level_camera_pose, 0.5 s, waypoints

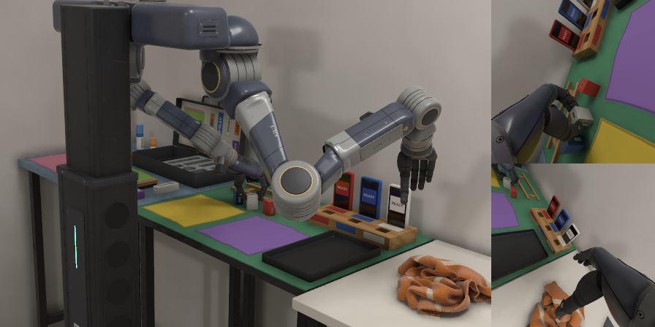R 365 424 1422, 0 100 0, 30 0 95, 96, tips 15 -12 123, 21 106 124, 4 106 125, -13 107 122, -28 104 102. L 32 585 1892, 9 93 36, -99 13 -10, 27, tips 15 -26 124, 24 -68 125, 6 -68 125, -10 -40 64, -21 -40 57. Base. Camera 628, 1 25 97, 100 -2 0
R591606605500600500530500595096t500500500i500500500m500500500r500500500l500500500 L508646723509593536401513490027t500500500i500500500m500500500r500500500l500500500 B500500500

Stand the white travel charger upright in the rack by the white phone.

L508641722509593536401513490011t503466486i498517494m499516494r500500494l501499497
